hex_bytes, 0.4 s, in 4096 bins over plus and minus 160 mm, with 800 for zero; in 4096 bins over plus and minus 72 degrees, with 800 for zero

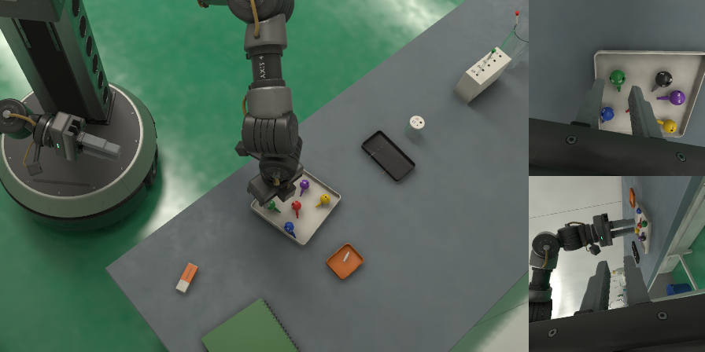R -234 1098 541, 96 12 -27, -14 99 -3, 18. L 96 1184 487, 0 100 0, 76 0 65, 30. Camera 1246, 6 91 41, 100 -7 0

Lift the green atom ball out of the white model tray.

800800800800800800D648028119867FF8026F3BA7
